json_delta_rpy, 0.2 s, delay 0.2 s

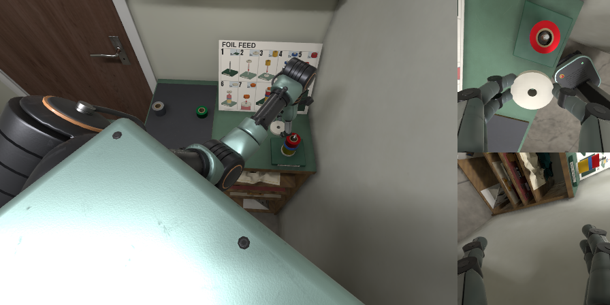R 165 -185 27, 77 36 -52, 57 -2 82, 126, tips 0 -75 146, 12 74 147, -12 74 147. L 565 182 187, 0 0 -100, -64 -77 0, 46, tips 0 32 145, 12 -31 146, -12 -33 146. Base. Head 39 61. Camera 103 40 822, 37 30 -88, 63 -78 0

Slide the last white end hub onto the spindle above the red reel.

{"left": {"position": {"x": 2.4, "y": -4.1, "z": -1.3}, "rotation": {"roll": -0.1, "pitch": 0.0, "yaw": -0.3}, "grip": 0.25}}
